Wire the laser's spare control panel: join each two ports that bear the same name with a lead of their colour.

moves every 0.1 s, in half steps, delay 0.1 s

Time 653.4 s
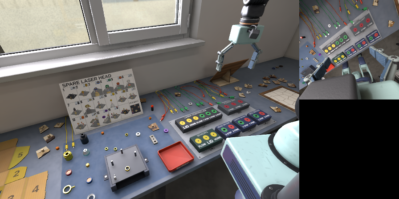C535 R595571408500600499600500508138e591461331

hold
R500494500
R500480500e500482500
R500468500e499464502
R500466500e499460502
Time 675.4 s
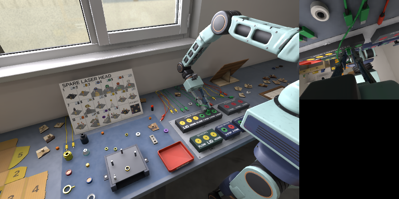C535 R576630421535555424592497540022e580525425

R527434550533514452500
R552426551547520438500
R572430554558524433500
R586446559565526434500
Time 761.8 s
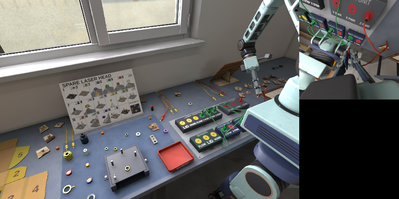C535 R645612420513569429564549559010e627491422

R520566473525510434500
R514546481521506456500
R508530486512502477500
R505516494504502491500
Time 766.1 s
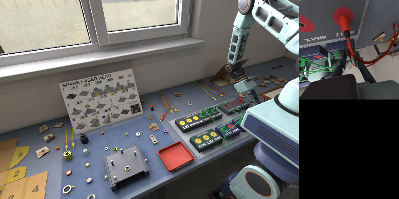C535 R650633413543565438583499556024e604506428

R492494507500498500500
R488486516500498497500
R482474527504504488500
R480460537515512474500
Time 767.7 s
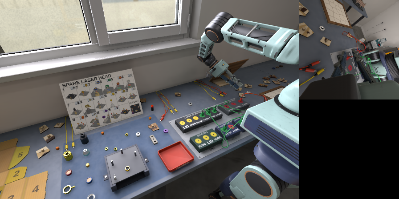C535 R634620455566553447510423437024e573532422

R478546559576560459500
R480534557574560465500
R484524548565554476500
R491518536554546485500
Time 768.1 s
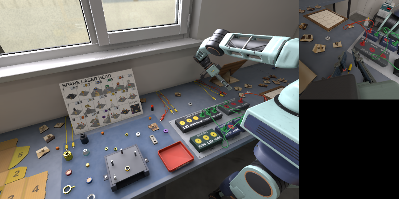C535 R629629468561561450458472414024e578546425

R496514522536532495500
R498512513522518501500
R500508507
R502504501
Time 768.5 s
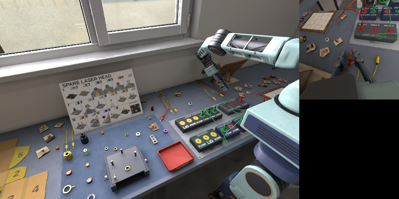C535 R627633474554571454435499424024e581545427

R505504496500500500500
R505504496
hold
hold
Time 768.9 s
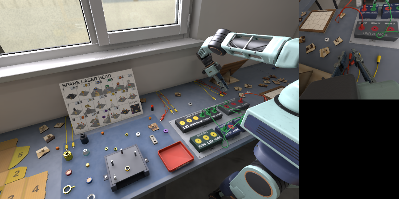C535 R628634473553571454435500424024e581545427

hold
R500506503500504500500
R501510506500506500500
R504516505500506500500
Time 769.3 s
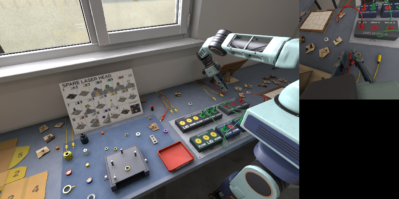C535 R628634474552571453433500425024e582546427

R500518503
R502520501500502500500
R500520500
R500516500
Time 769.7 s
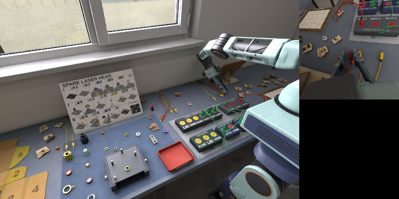C535 R628638475551571452432500427024e586551429

R499510502
R499506502
R499502502
R498502503
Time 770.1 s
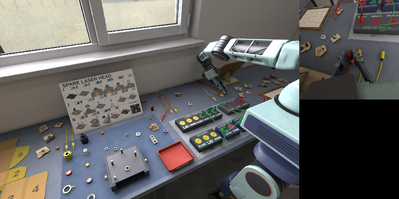C535 R628640475551571452432500427024e587553429

R499502504
R499504504
hold
hold
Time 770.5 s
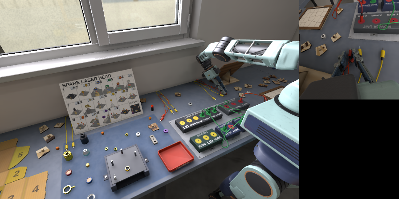C535 R628641475551571452432500427024e589554429

R500502500502500501476
hold
R499502502500500500500
hold
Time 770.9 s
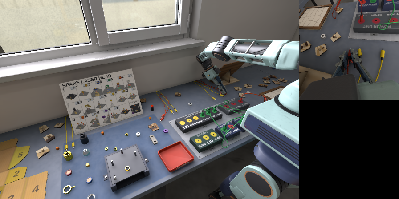C535 R628641475551572452432500427013e588554429

hold
hold
hold
hold
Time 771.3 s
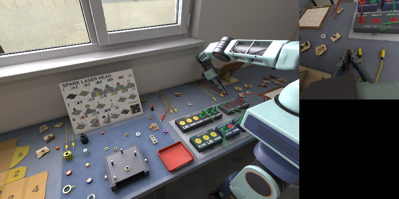C535 R628641476551571452432500427011e589554429

R500500500500490500500
R500498500500478500500
R498498499500474500500
R498498499500476500500
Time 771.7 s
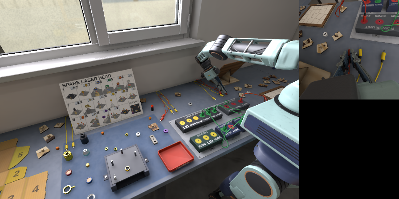C535 R628641475555572457439500420010e584552427

R500498500501486498500
R500500500501494498500
hold
hold
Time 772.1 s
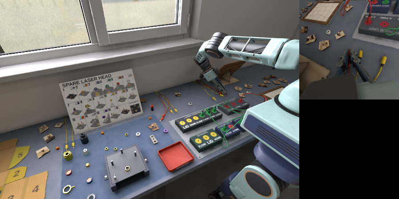C535 R628641475560571463447500415010e577548424

R500500500500510500510
R500502500499520502506
R502504501499524502500
R501502498500522500500
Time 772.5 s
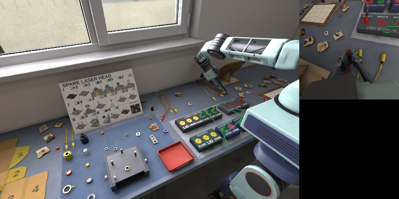C535 R628641476556572458439500420017e581550426

R501500498500514500500
hold
R500502500
hold
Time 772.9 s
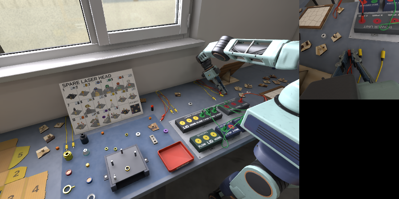C535 R628641475552571453433500426017e587553429

hold
R500500500500500500484
hold
hold
hold
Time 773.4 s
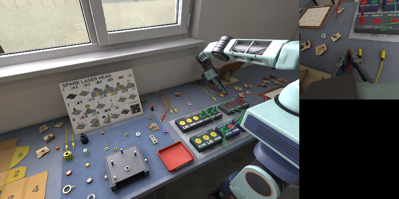C535 R628641475552571453433500426011e587553429

hold
hold
hold
hold
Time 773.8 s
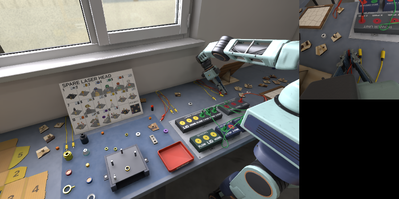C535 R628641475552571453433500426010e587553429

R499496494
R500490490500498500500
R501478478497496500500
R504466468494490505500
